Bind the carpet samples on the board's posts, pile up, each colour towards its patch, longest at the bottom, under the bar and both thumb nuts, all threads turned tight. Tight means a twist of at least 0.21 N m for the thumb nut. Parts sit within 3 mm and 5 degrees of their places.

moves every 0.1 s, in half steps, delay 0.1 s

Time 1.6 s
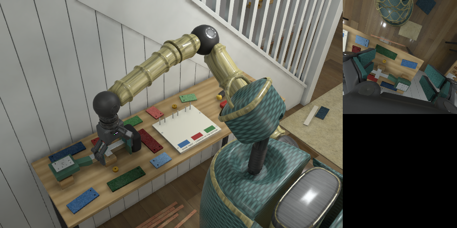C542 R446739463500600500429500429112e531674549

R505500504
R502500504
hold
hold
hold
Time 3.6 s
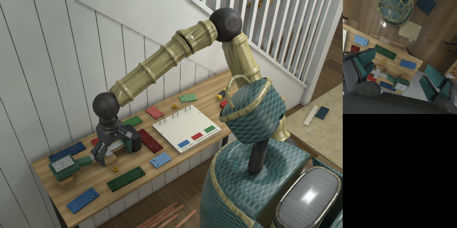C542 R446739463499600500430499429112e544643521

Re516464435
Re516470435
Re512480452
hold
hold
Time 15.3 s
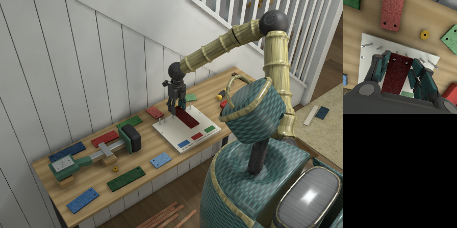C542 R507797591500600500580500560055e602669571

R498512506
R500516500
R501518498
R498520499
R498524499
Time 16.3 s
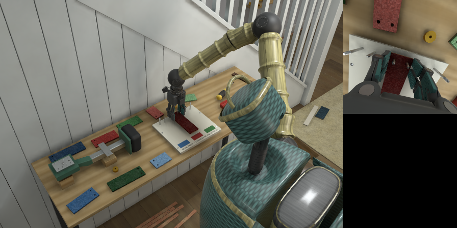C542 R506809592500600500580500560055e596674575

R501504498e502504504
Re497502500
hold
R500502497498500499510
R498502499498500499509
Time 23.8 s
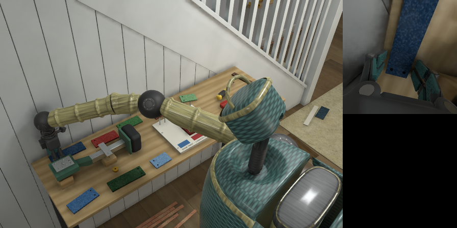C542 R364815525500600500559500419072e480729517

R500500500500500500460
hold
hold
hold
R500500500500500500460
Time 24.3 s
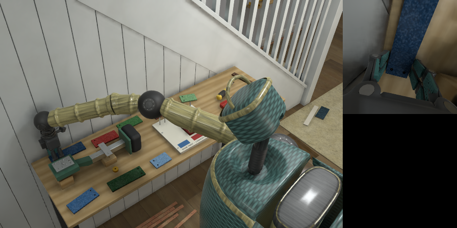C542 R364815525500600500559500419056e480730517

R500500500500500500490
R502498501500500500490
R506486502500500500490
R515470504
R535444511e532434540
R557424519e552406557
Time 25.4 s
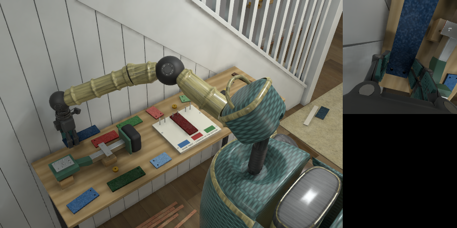C542 R386790532499600501559501419055e500696535

R601454535500504497500e588434551
R601476535500512497500
R601492535498520499500
R601498533498532499500
R599498534500542497500
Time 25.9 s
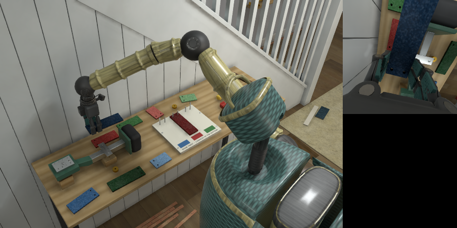C542 R412780541499600500552501415055e524677547

R599498534500546497500e572452514
R599500534500548497500e575456513
R601500535501548498500
R601500535501548498500
R599498531498548499500
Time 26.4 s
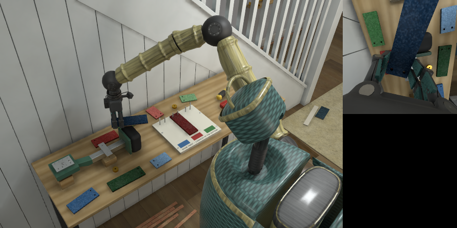C542 R439780550499600500513500401055e544664550

R599498531498548499500e571462497
R599498534500548497500e570464494
R599498534501546498500e566464490
R598500533501546498500e564464486
R598504533500548497500e560468485
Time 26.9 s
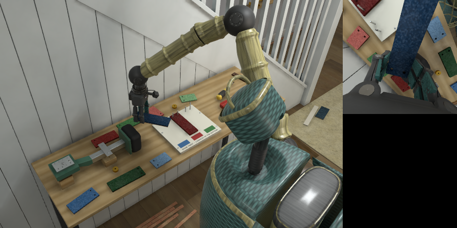C542 R466780559499600500468499405055e564653549

R598520533500548497500e550476487
R596536532501546498500
R590552529501544498500
R579556527501542498500
R557546519501532498500
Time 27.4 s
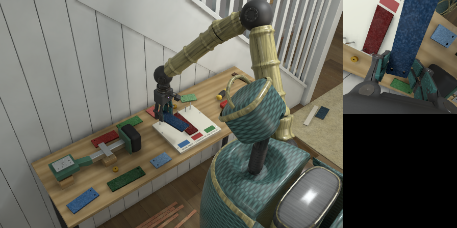C542 R492787568499600500431499428055e577647546

R535530511501520498500
R516514503
hold
R498498499498500499500
hold
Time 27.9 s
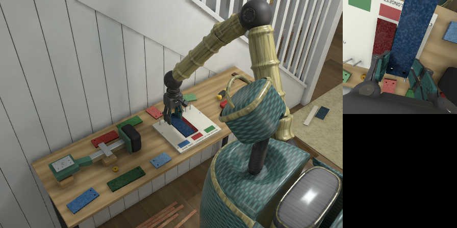C542 R501795571500600500420500440055e576646545

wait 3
R498500499
hold
R498500499
hold
hold
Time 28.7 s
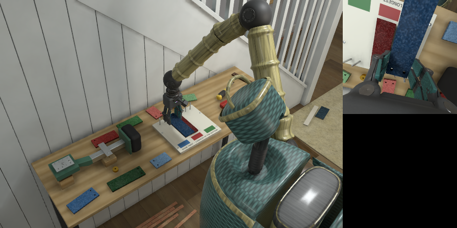C542 R501795571500600500420500440055e576647545

R486500507
R474500515e490512512
R464502522e481516516
R459502523502500501500e477518515
R466504518
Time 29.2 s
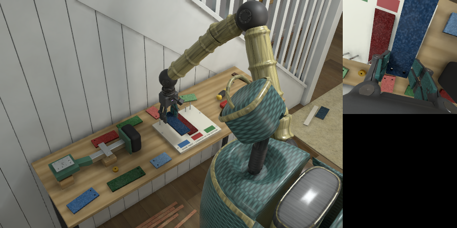C542 R495795574500600500420500440055e573649548

R476504513
R485506508
R493508502
R497510500
R500514500
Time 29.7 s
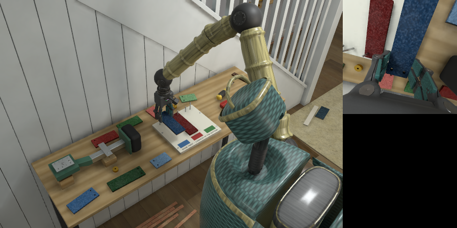C542 R490797577500600500420500440055e568652550

R500522500
R501526498
R500528500
R500528500
R500538500
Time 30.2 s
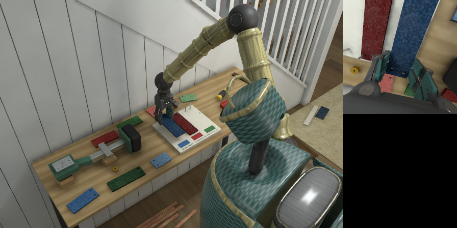C542 R490801577499600501420499440055e566654551

R500550500
R501554498
R500532497
R500512497
hold
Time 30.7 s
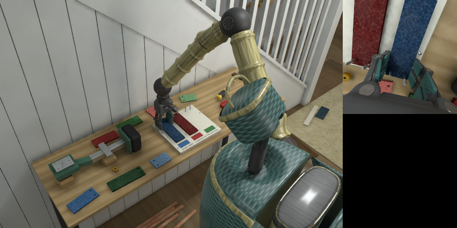C542 R490811577501600499420501440056e560659554

hold
R500502500502500504517
hold
hold
R498496499
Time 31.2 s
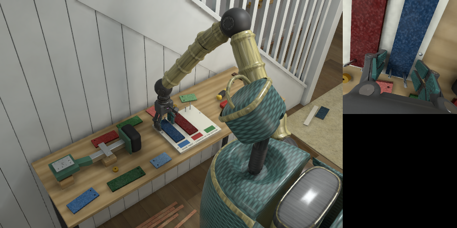C542 R491811577500600499420500440073e560659554

Re510502506
Re525512523
Re534520534
Re537524537
Re539526538
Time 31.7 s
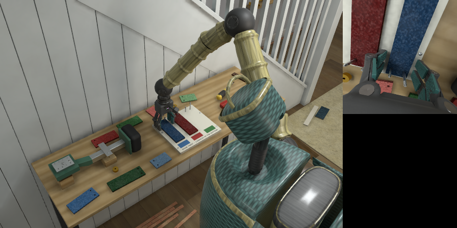C542 R490811577500600500420500440072e565661558

Re540530539
Re540532539
Re540534539
R498490499e538526529
R498470499e532504511
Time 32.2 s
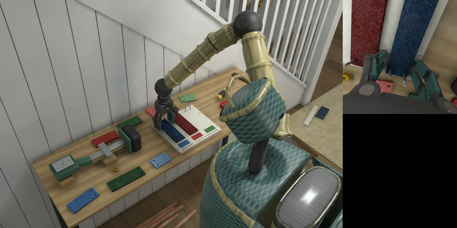C542 R491811577500600500420500440073e575668568

R500456494500504500500e525484492
R501452483501510498500e518472481
R504462459501520498500
R505480423500540500500
R502494395500556500500
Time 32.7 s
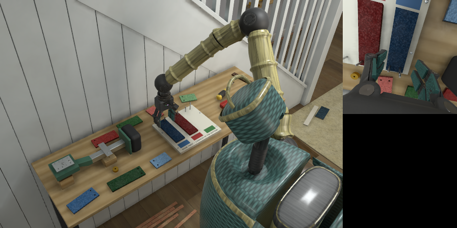C542 R491801571500600500413500450073e581664565

R495498378500562500500e429436414
R486500373500564500500e420442406
R477500378498566499500
R466500382498566499500
R453500385498566499500e408470391
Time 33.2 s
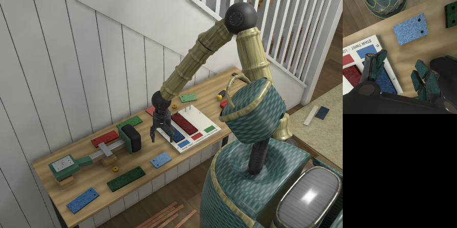C542 R487801539500600501400500508073e561648541

R441500390500564500500e412482394
R430500397499564502500e416490395
R421502402499566502500e417498396
R413502408499566502500e421508402
R418506423499556502500e432514416
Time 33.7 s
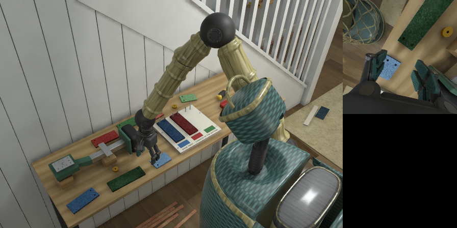C542 R470801511500600501423500564072e537642510

R437514447499540502500e444520442
R461518472499524502500
R481510489499510502500
hold
hold
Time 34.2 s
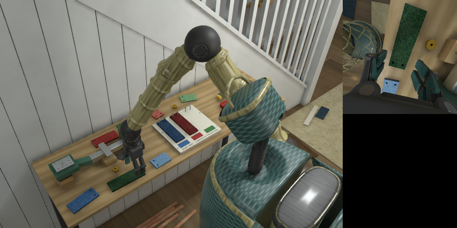C542 R458804501500600501443500582073e524646495

hold
R502510501
R502522501500502500500
R502538501
R500548500e470530517
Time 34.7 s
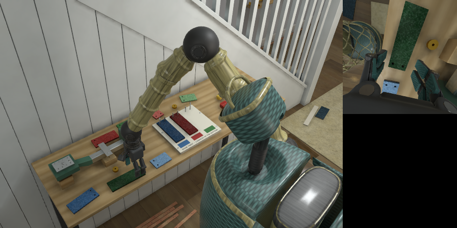C542 R458807501500600500443500582072e522647496

R500542500
R502528501
R500512500
hold
R500500500
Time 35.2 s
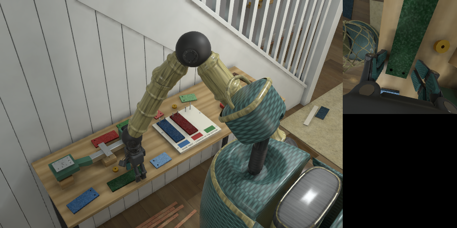C542 R458815501500600500443500583073e517652498

hold
hold
hold
R500500500500500500460
R500500500500500500460
R501500498500500500460
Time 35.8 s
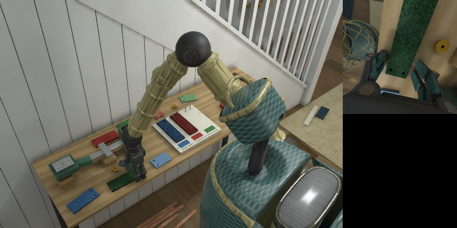C542 R458815501500600500443500583069e517652498

R501500498500500500460
R500500500500500500490
R500500500500500500490
R503490503500498500490
R508474509500494500500
R519448527500484500500
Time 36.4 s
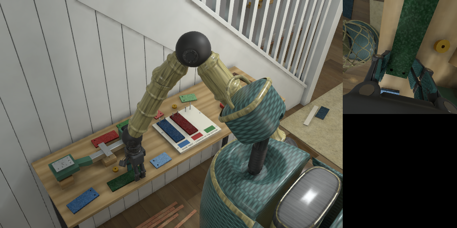C542 R459814501500600500443500582055e517652497

R538420551497472500500e589452559
R557416572497462500500e611452583
R568436586500458500500e613468590
R573464590501456498500e601486591
R572484592501454498500
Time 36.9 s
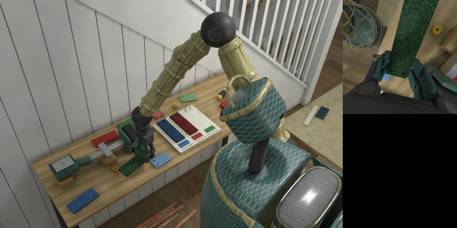C542 R470797516499600500423500564055e540642513

R573496593500454497500
R575500594500454500500e588514588
R576500593500454500500e597518587
R574500592500454500500e599524581
R573500593501454498500e601528575
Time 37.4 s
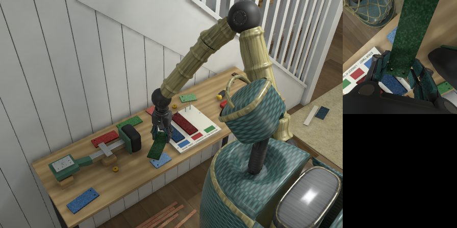C542 R490795541499600499403499526055e566644538

R573500593501454498500e604532569
R573500593501454498500e608536565
R575500594501454498500e610542559
R573500596501454498500e611546552
R572500595500454500500e610548543
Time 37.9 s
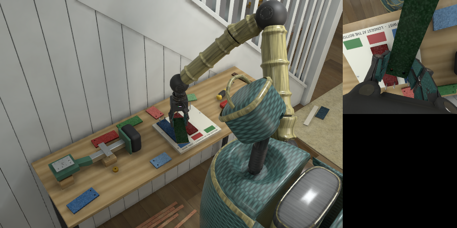C542 R510795566500600499401500483055e596653557

R572500592500456500500e604550535
R568500586503456500500e598550530
R556500570503462500500e576542522
R538500551501474498500e549528513
R519500527501484498500e523516507
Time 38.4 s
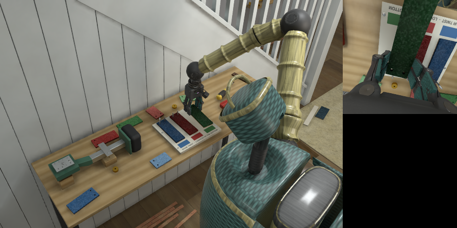C542 R529795589499600499416499446055e624667566

R505498510e507504501
R502498501e497500500
Re497500500
hold
R492500509
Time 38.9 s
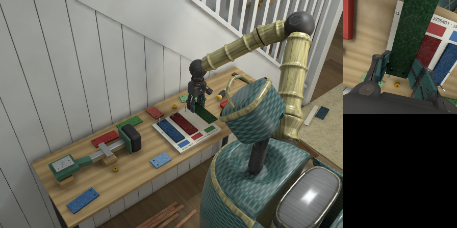C542 R532795593500600500420500440055e627669567

R482500524
R473502535e471512515
R471506541501502498500e469514518
R477508533
R486508517500500500500
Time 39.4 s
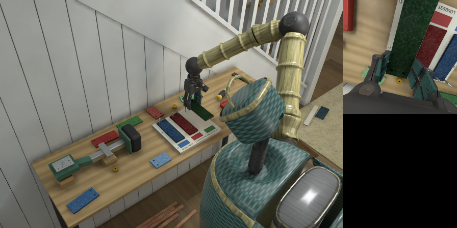C542 R527796600500600500419500441055e621671570

R495510506
R499512502
R500518500
R498524499
R498528499
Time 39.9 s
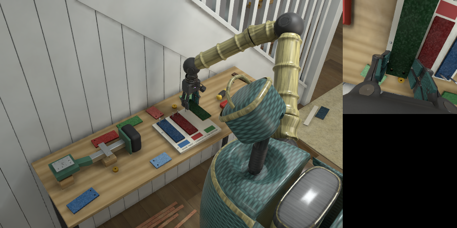C542 R525799603500600500419500441055e618672572

R498526499
R500534500e494518513
R500546500e495526519
R500556500e492530522
R500548500e489524517
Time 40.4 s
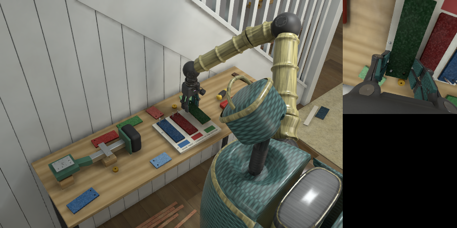C542 R525804603501600502419502441056e615674574

R501540498
hold
hold
R501494498
R501464498
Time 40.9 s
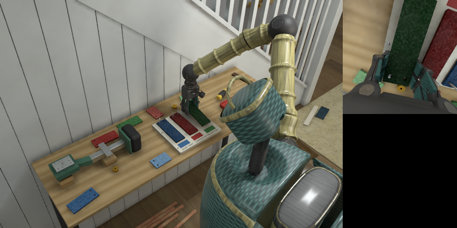C542 R525808603502600500420501440054e613676575

R500436500e532478480
R498424496e531476479
R506454487
R514488480
R519500474
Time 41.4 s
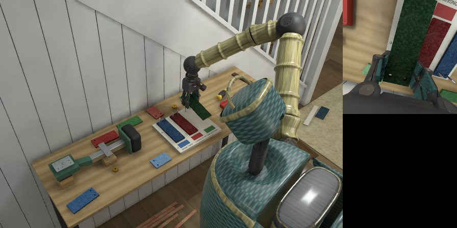C542 R525796602500600500419500441054e620671571

R519504471
R515526476e506508505
R507554488
R503564497
R500554500
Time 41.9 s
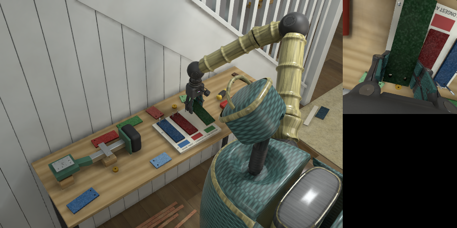C542 R530802596500600500419500441054e621672571

R500536497
R500522497e495512509
Re503510505
hold
hold
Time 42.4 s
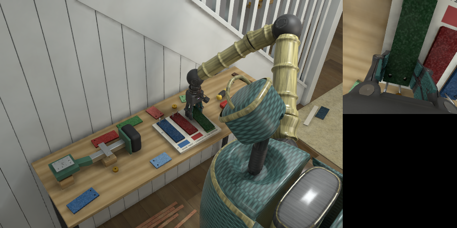C542 R530811596501600499420500441054e618675574

hold
R498502499502498501516
hold
hold
hold
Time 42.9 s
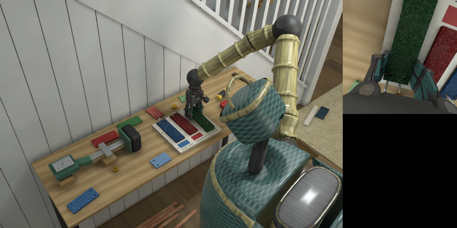C542 R530811596500600499420500440066e618676574

hold
hold
hold
R500498500500500500460
R498498499500500500460
R498500499500500500460
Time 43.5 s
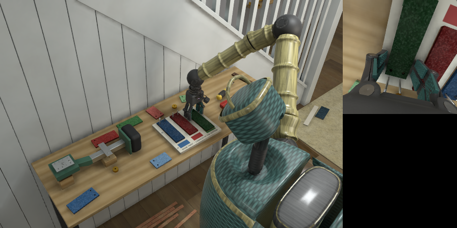C542 R530811596500600500420500440068e618675574

R500500500500500500460
R500500500500500500490
R501500498500500500490
R500492497500500500490
R498478499
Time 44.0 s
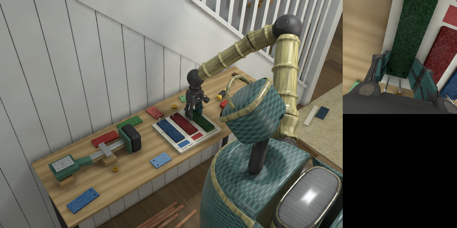C542 R530811596500600500420500440055e618675574

R502456494
R511432483e540470471
R514430480500502500500e543472471
R512446486e529480478
R504470495e516490487
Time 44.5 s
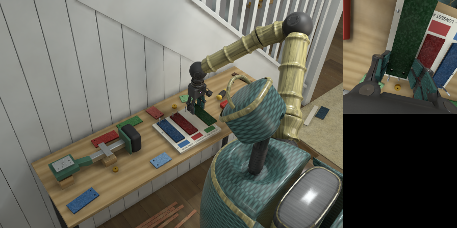C542 R532797593499600500420499441055e625670568

R500488500e504498495
hold
hold
hold
R487500515
R474502531501500498500
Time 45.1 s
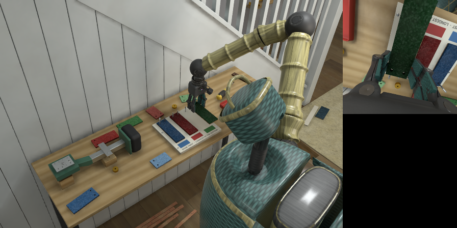C542 R532795593500600499420500441055e627669567

R468504538e469512518
R470506535
R482508524502500501500
R490508512
R495512503
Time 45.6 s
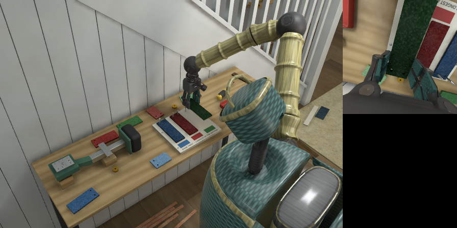C542 R526796602501600500419500441055e620671571

R500516500
R501522498
R500524497
R498526499e494512510
R498526499
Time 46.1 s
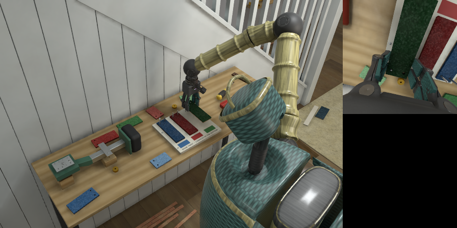C542 R525801602500600500420500441055e617672572

R500526500
R501528498
R500528497
R498524499
R498514499
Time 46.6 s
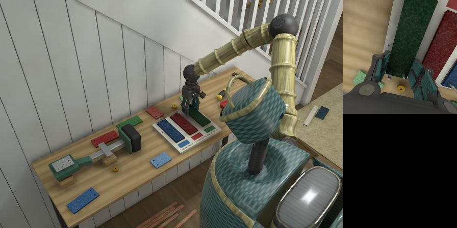C542 R525809602500600500420501441055e614675575

hold
hold
R501498498502500501517
hold
hold
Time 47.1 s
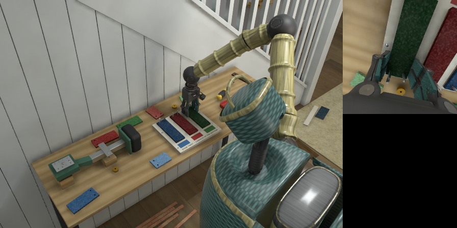C542 R525811602500600501420500441055e613676575

hold
R498496499
R498480499e513498498
R498460499e521492491
R496434492e525478479
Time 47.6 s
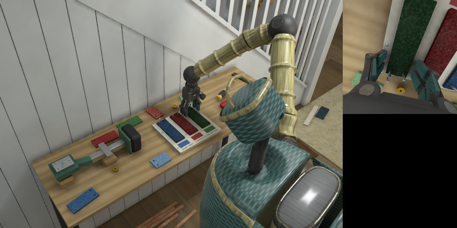C542 R525809602500600501420500441072e614675575

R488420480e522466471
R476436451e498464472
R462466424e470464477
R449490405498500499500e446466480
R440498394e431466479
